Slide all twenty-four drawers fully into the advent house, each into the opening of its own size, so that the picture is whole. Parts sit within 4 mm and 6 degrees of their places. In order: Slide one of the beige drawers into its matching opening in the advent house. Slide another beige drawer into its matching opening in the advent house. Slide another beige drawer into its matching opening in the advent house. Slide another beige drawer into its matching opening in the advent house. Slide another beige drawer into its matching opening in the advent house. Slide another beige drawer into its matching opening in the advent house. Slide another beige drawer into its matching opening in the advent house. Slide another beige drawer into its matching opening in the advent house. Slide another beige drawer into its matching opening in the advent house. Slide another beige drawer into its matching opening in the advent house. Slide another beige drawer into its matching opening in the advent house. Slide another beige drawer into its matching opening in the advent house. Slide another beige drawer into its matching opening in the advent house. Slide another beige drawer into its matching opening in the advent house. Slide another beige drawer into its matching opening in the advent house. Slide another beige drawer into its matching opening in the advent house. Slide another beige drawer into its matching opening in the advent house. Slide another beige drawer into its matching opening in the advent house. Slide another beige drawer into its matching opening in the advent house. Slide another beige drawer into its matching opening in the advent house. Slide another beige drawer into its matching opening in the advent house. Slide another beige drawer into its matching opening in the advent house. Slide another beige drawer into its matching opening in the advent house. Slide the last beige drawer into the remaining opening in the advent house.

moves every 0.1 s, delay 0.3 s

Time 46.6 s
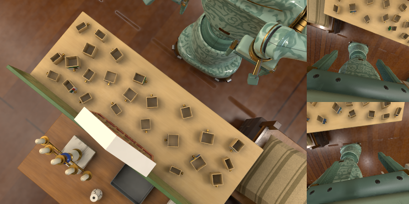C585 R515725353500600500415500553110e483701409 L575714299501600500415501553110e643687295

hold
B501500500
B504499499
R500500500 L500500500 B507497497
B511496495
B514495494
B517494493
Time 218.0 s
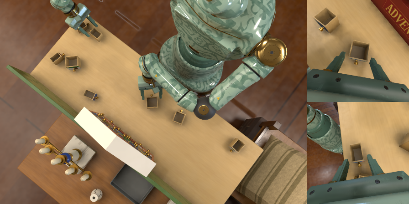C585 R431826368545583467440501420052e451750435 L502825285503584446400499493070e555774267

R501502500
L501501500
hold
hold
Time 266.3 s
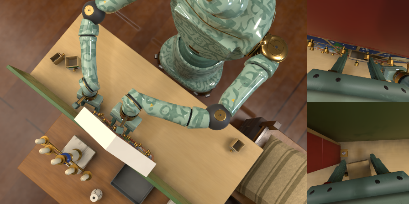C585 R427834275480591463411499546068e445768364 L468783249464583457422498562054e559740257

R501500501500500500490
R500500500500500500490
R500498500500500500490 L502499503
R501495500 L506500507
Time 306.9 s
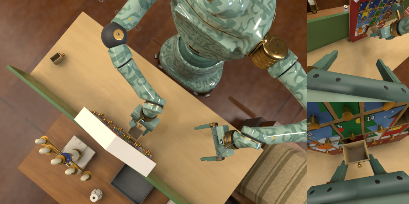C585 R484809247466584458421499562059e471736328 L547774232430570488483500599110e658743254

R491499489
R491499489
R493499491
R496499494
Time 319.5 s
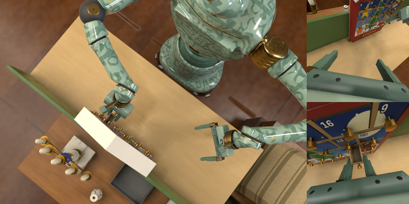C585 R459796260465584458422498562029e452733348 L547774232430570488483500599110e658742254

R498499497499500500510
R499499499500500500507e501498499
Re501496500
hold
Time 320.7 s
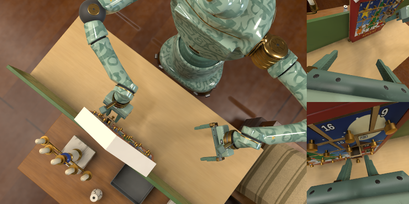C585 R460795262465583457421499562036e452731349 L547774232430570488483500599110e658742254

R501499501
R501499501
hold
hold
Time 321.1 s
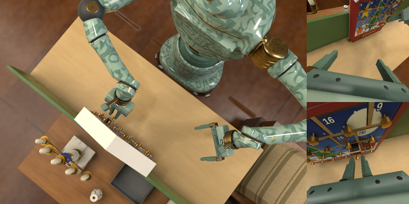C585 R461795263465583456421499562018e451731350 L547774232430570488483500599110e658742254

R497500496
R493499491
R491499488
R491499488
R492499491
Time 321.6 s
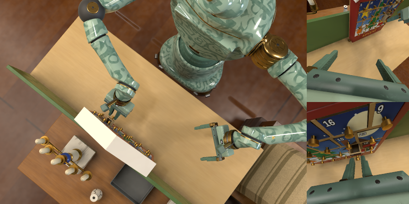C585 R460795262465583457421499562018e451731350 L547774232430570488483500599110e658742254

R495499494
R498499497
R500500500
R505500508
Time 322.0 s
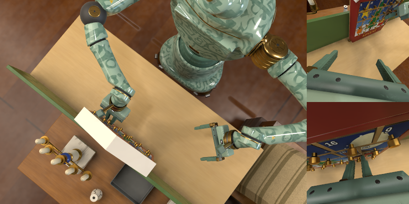C585 R456795257465583457421499562018e453733347 L547774232430570488483500599110e658742254

R511499518500499500540
R510492534499494501540
R505484549497489502540e477488548
R495478554495482502540e473493568
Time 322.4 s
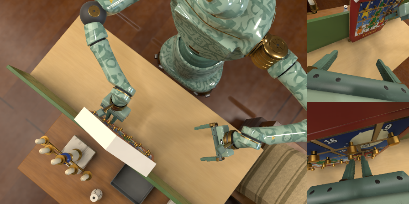C585 R458795260465583456421499561032e452732349 L547774232430570488483500599110e658742254

R487475554495475503540
R483475556494472503512
R482478556493472502500
R482480556493475501500
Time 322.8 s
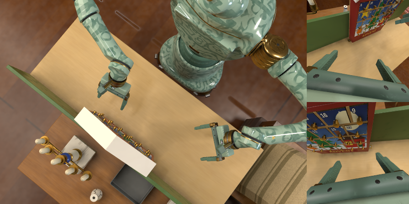C585 R457786282476578443408499538109e441730377 L547774232430570488483500599110e658742254

R482482554494479501500
R486487541496486500500
R490492527498492500500
R495496513
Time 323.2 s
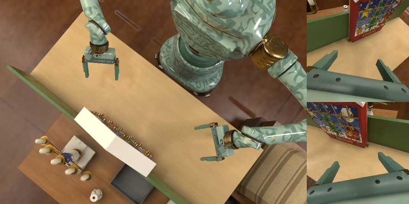C585 R451778304496572431400499506110e440737408 L547774232430570488483500599110e658742254

hold
hold
hold
hold
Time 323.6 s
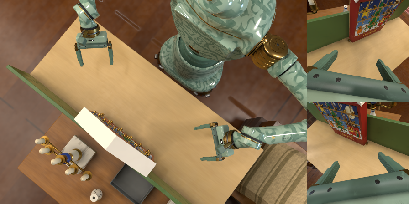C585 R447775314503570429400499495110e445742424 L547774232430570488483500599110e658742254

hold
hold
hold
hold
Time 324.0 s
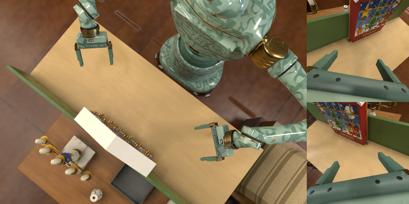C585 R447775314503570429400499495110e445742424 L547774232430570488483500599110e658742254

hold
hold
hold
hold
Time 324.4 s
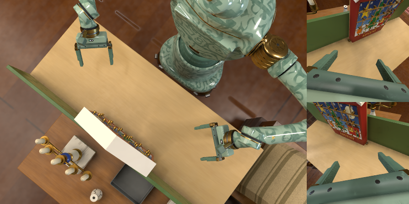C585 R447775314503570429400499495110e445742424 L547774232430570488483500599110e658742254

done
